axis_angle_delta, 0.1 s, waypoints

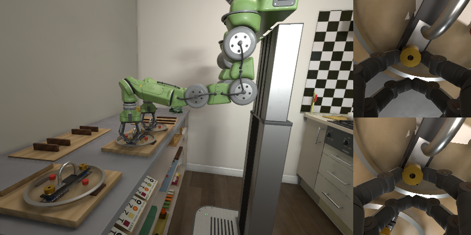R 534 -37 59, 0 0 -100, -89 -46 0, 17, tips 19 -15 146, 18 17 146, -18 5 142, -18 -5 142. L 528 200 58, 0 0 -100, -89 -46 0, 17, tips 18 15 146, 18 -19 146, -18 -5 142, -18 6 142. Base. Camera 161 905 344, 20 -96 -22, -98 -21 3

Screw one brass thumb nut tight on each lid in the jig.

right position: 0.6 0.2 0.0; rotation: 0.00 0.00 -1.00 21.1; gripper: 0.2; thumb: 0.0 1.5 -0.6; index: 0.0 -2.3 -1.0; middle: 0.0 -1.0 -0.4; ring: 0.0 0.9 -0.4
left position: 0.7 0.2 0.1; rotation: 0.00 -0.02 -1.00 21.5; gripper: 0.3; thumb: 0.0 -1.7 -0.8; index: 0.0 2.4 -1.0; middle: 0.0 1.2 -0.7; ring: 0.0 -1.3 -0.7
base: 0.0 0.0 0.0
